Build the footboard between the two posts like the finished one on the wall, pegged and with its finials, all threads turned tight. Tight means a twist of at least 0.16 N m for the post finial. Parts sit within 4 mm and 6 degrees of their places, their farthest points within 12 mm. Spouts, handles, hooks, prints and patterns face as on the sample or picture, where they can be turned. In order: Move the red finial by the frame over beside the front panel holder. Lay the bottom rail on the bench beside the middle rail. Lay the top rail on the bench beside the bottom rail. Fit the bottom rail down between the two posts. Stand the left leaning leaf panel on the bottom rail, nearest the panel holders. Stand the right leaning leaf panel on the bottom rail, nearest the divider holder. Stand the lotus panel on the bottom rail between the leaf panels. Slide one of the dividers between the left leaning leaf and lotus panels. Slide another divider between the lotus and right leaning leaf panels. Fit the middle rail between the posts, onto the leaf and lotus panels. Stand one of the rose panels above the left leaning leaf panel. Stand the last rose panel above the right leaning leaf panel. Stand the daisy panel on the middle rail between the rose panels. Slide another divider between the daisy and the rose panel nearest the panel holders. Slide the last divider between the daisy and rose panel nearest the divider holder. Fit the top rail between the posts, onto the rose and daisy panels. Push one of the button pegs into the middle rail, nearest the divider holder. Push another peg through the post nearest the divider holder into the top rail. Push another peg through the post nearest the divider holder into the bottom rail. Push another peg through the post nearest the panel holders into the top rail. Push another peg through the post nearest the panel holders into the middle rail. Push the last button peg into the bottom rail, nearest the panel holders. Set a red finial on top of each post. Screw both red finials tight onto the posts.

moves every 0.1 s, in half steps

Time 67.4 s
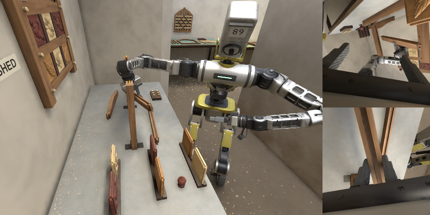C532 R467621469523595521581469550026e472582527 L576631438418525551444456430110e690599405

R515498498
hold
hold
R501500499
R511508499500504506500
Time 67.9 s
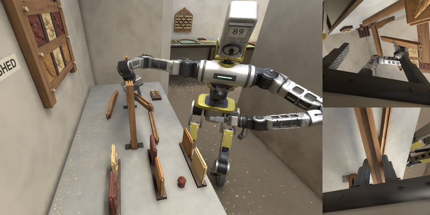C532 R468621469524595521581469549026e472582527 L576631438418525551444456430110e690599405

R523518502501510514500
R539528508504518525500
R552534517507524531500
R554534530507528534500
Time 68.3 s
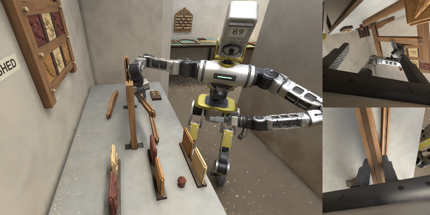C532 R476627471510597521591482538026e474582531 L576631438418525551444456430110e690599405

R549530539507526531500
R536520535505520524500
R524512524504514514500
R512506514502508507500
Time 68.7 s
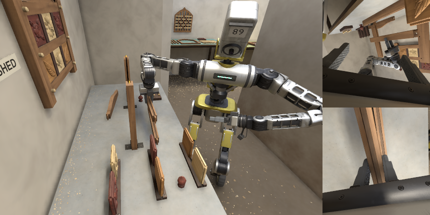C532 R484632478496597525597498523026e477582536 L576631438418525551444456430110e690599405

hold
hold
hold
B498500497
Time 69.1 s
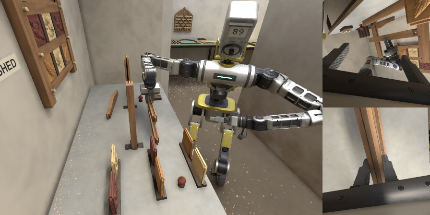C532 R485632479495597525598499522026e478582536 L576631438418525551444456430110e690599405

B493500487
B486500473
R500498503 B479501458
L500500503 B473501446
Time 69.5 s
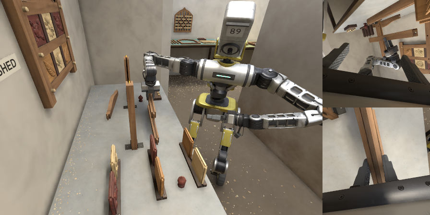C532 R486632492497597525599499514026e483582550 L573631444422525557439456434110e686599403

R500498503 L500500503 B468502437
B465502431
B463503426
B463503425
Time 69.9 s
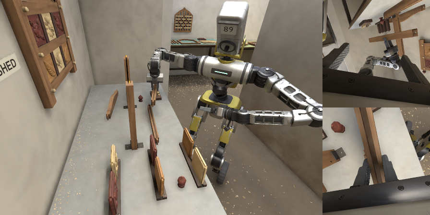C532 R494632528502597525600499494026e503582586 L570631464435525572427456448110e672599401

B464503427
B467502433
B471501441
B476501451
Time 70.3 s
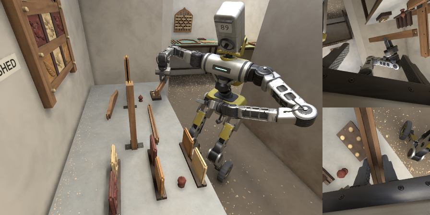C532 R509632562507597524597499474026e530582616 L571631483450525583418456464110e658599401

L499500499501500499500 B482501464
R500498497 B489501478
L500500497 B497500490
R498498496 B506500490
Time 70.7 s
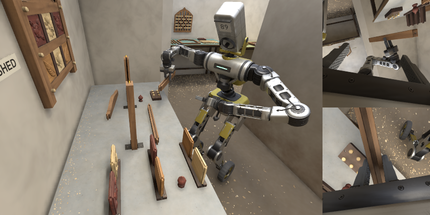C532 R517632573509597523594499467026e542582626 L572631490457525587415457470110e652599401

B516499478
B526499462
R499500501 B535498449
B542498439
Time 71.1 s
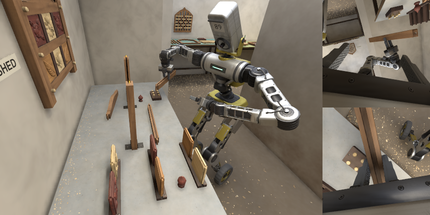C532 R514632577511597523590499457026e544582627 L561631489466525591412457479110e632599393

R500500503 L499500501 B546497431
B549497427
B549497427
B546497431
